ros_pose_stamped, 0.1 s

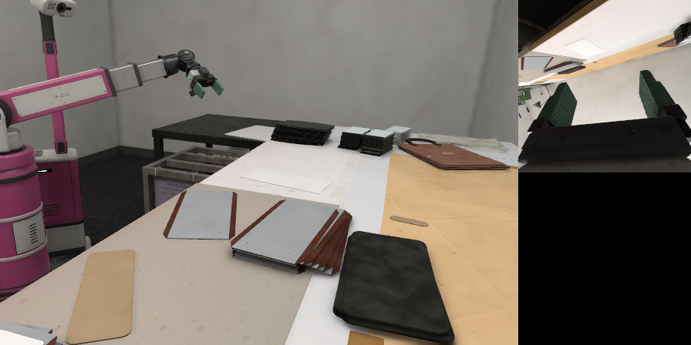R -3 754 227, 71 35 -61, -39 92 7, 86. Camera 1484 242 377, -86 43 -29, 43 90 4
pose: {position: {x: -0.0032, y: 0.7535, z: 0.2266}, orientation: {x: -0.167, y: 0.882, z: 0.117, w: 0.424}}
gripper: {position: 0.0860}

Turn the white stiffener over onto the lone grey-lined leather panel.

pose: {position: {x: 0.0339, y: 0.7617, z: 0.2163}, orientation: {x: -0.060, y: 0.904, z: 0.156, w: 0.393}}
